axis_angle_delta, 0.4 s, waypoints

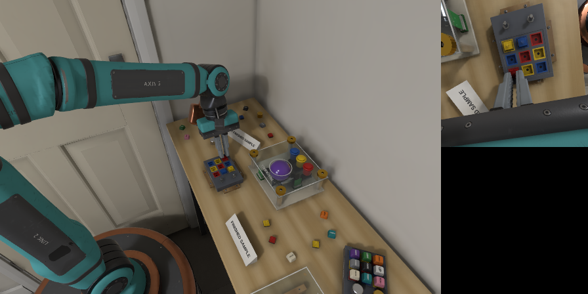R 513 6 40, -6 -27 -96, -98 22 0, 7. Camera 212 -483 632, 36 61 -70, 82 -57 -7

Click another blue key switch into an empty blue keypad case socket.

position: 2.9 2.1 2.4; rotation: 0.93 -0.30 -0.22 4.7; gripper: 0.9
